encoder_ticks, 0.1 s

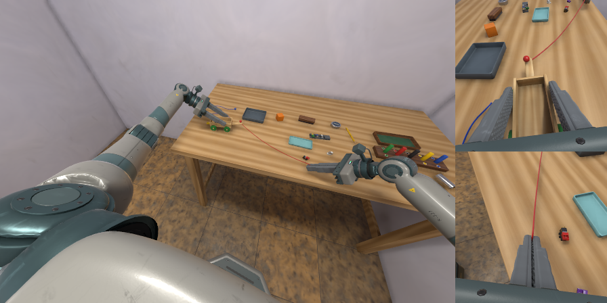R joints 49 45 -57 104 -98 55 -26, 635 -114 36, 24 68 -69, 94 -34 0, 1. L joints 49 39 -25 53 -80 85 -79, 747 358 56, 25 -80 -54, -95 -30 1, 59. Torso joints 667. Camera 126 35 589, 59 29 -75, 44 -90 0
2608,2561,1402,3235,930,2677,1755,1,2611,2496,1768,2654,1142,3016,1154,59,667

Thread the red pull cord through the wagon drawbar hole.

2608,2560,1401,3235,930,2677,1755,0,2611,2496,1768,2654,1142,3015,1154,50,667
